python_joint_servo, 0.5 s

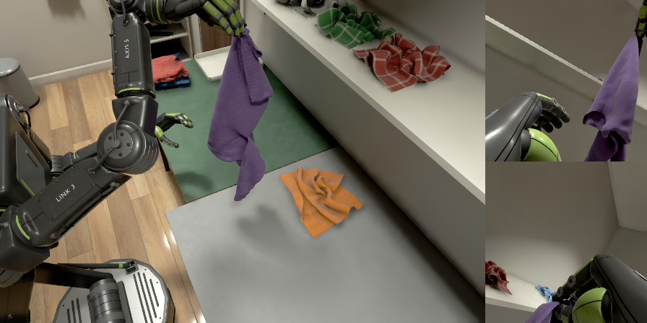R joints 112 -3 -63 61 -4 -106 56, 609 -81 1492, 64 -51 -57, 45 -36 82, 0, tips 15 38 125, 25 50 126, 2 49 127, -13 46 122, -27 49 110. L joints -2 12 -2 112 108 -24 -33, 489 111 1068, 47 -88 -6, -69 -32 -65, 60, tips 15 -9 125, 21 -84 125, 4 -84 125, -13 -85 122, -28 -87 109. Torso joints 476. Base. Camera 346 -648 1803, 28 59 -76, 90 -43 0
right.servo_j([1.955, -0.049, -1.101, 1.070, -0.067, -1.851, 0.971])
right.gripper.move(0.000)
right.move_thumb(0.015, 0.038, 0.125)
right.move_index(0.025, 0.050, 0.126)
right.move_middle(0.002, 0.049, 0.127)
right.move_ring(-0.013, 0.046, 0.122)
right.move_little(-0.027, 0.049, 0.110)
left.servo_j([-0.030, 0.205, -0.042, 1.959, 1.884, -0.422, -0.574])
left.gripper.move(0.060)
left.move_thumb(0.015, -0.009, 0.125)
left.move_index(0.021, -0.084, 0.125)
left.move_middle(0.004, -0.084, 0.125)
left.move_ring(-0.013, -0.085, 0.122)
left.move_little(-0.028, -0.087, 0.109)
torso.move(0.476)
base.move(0.000, 0.000, 0.000)

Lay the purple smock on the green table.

right.servo_j([2.075, -0.166, -1.217, 0.765, 0.005, -1.812, 1.024])
right.move_thumb(0.018, 0.065, 0.113)
right.move_index(0.019, 0.035, 0.119)
right.move_middle(0.004, 0.039, 0.121)
right.move_ring(-0.013, 0.047, 0.122)
left.servo_j([-0.037, 0.165, -0.122, 1.934, 1.987, -0.315, -0.615])
left.move_index(0.021, -0.085, 0.125)
torso.move(0.478)
